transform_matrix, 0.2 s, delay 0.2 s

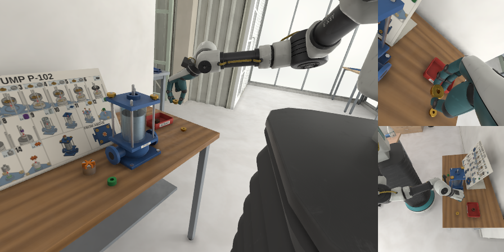R 416 -580 172, 0 0 -100, 94 -35 0, 20, tips 15 28 124, 24 63 126, 6 62 125, -10 42 56, -22 42 51. Base. Camera 211 210 435, 16 -90 -42, -97 -22 10
matrix: 0.347 0.938 0.000 0.416 0.938 -0.347 -0.001 -0.580 -0.001 0.000 -1.000 0.172; gripper: 0.020; thumb: 0.015 0.028 0.124; index: 0.024 0.063 0.126; middle: 0.006 0.062 0.125; ring: -0.010 0.042 0.056; little: -0.022 0.042 0.051
base: 0.000 0.000 0.000

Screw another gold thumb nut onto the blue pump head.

matrix: 0.058 0.998 0.002 0.446 0.998 -0.058 0.004 -0.550 0.004 0.001 -1.000 0.205; gripper: 0.005; thumb: 0.016 0.043 0.121; index: 0.022 0.055 0.124; middle: 0.006 0.056 0.123; ring: -0.010 0.042 0.057
